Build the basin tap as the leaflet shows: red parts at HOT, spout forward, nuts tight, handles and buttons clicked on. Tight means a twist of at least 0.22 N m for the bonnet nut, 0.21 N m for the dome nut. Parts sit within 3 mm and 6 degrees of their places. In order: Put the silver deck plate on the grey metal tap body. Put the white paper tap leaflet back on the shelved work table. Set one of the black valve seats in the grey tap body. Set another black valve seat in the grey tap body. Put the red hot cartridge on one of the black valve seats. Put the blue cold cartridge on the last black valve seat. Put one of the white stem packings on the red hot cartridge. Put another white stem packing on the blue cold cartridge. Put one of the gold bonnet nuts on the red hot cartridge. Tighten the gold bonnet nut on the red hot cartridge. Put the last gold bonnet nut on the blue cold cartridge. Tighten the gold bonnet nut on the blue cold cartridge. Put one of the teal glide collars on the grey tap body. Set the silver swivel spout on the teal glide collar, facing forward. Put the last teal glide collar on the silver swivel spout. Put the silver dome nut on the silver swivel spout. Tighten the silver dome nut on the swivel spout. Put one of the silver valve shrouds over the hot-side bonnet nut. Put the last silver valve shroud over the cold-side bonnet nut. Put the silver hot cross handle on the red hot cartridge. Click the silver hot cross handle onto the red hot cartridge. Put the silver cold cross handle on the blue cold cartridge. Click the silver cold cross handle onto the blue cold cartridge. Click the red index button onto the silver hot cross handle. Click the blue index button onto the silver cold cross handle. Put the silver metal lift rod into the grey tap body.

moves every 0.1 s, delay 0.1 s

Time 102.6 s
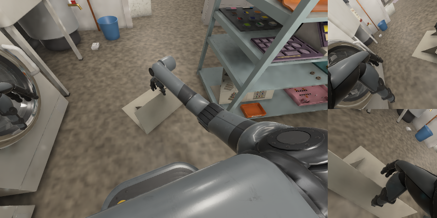C555 R491653396519597482431526568075t517501624i528591625m506593625r483593621e543598313 L392583308500600500535500406096t517511622i529395624m506395625r482395621e380578209 E480555

R503515496t500509500i499488500m500488500r501488500
R502514497t500510500i499488500m500488500r501488500
R502511498t500509500i500495500m500490500r501494500
R502509498t500509500i500495500m500495500r500495500
Rt500501500i500497500r500497500
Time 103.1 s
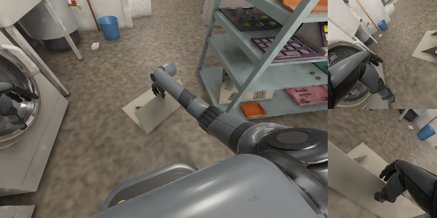C555 R492660395519597482431526567044t517515624i526576625m506575625r485577621e544600311 L392583308500600500535500406096t517511622i529395624m506395625r482395621e380578209 E480555

R500502499t501513498i499489498m500495499r500497500
Rt500503500i500499500m500499500
Rt500510498i500496499m500497499
Rt499499501i500500501m500498501r500497500
Rt499503500i500496500m500496500r500495500
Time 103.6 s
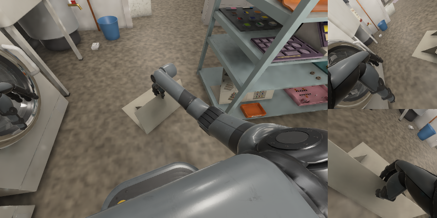C555 R492661394519597482431526567030t517525623i526570624m506572624r485574621e544600310 L392583308500600500535500406096t517511622i529395624m506395625r482395621e380578209 E480555

Rt500502501m500496501r500495500
Rt500505500i500496500m500495500r500495500
Rt500504500i500496500m500495500r500495500
Rt500504500i500496500m500494500r500495500
Rt500504500i500496500m500495500r500495500
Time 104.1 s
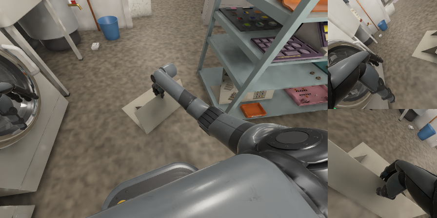C555 R492661394519597482431526567020t517528624i525564624m506565625r486566621e544600310 L392583308500600500535500406096t517511622i529395624m506395625r482395621e380578209 E480555

Rt500505500i500496500m500495500r500494500
Rt500505500i500501500m500499500r500494500
Rt500505500r501494500
Rt500505500r500499499
Rt500505500i500501500
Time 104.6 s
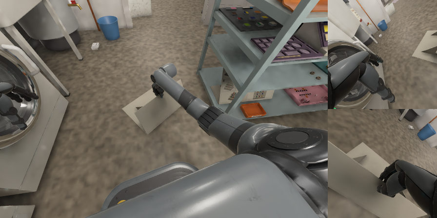C555 R492661394519597482431526567011t517535624i525563625m506561625r486559622e544600310 L392583308500600500535500406096t517511622i529395624m506395625r482395621e380578209 E480555

Rt500505500r500501499
Rt500505500
Rt501508497i500495499m500496499
Rt502519491i499488496m500492497r500498499
Rt504530483i498481493m500488495r500496499
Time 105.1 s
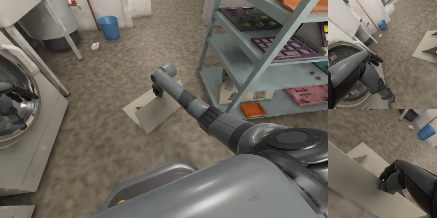C555 R492661394519596482431526567002t517542623i525562624m506560625r486560621e544600310 L392583308500600500535500406096t517511622i529395624m506395625r482395621e380578209 E480555

Rt505531483i499482493m500488495r500495498
Rt505529484
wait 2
R503497497502501502500
R507494493503500504500
R512492488505500505500
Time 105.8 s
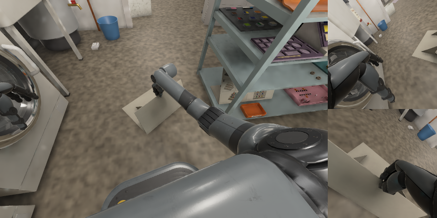C555 R493661394518597483431525568000t517545622i525559624m506558625r486559620e545601309 L392583308500600500535500406096t517511622i529395624m506395625r482395621e380578209 E480555

R515490486506500506500
R516490484507500507500
R516491484507500507500
R516494483506500507500
R516495483506500507500
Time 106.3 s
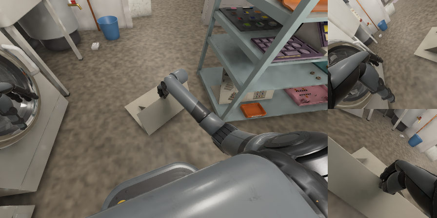C555 R500657386507600494429509570000t517546622i525559624m506558625r486559620e558610296 L392583308500600500535500406096t517511622i529395624m506395625r482395621e380578209 E480555

R517497483506500507500
R517498483506500507500
R517500483507500507500
R517501483507500507500t505527484i498481491r500497499
R517502483506500507500
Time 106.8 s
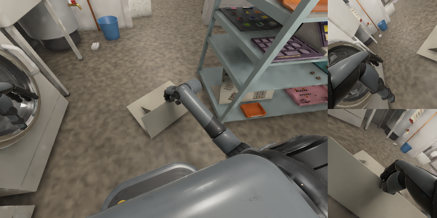C555 R509656378494600506429491570000t517546622i525560624m506558625r486559620e569615280 L392583308500600500535500406096t517511622i529395624m506395625r482395621e380578209 E480555

R517503484506500506500
R516505484507500506500
R516506484507500507500
R514506486505500506500t505526486m500489494r500496499
R510505490504500505500
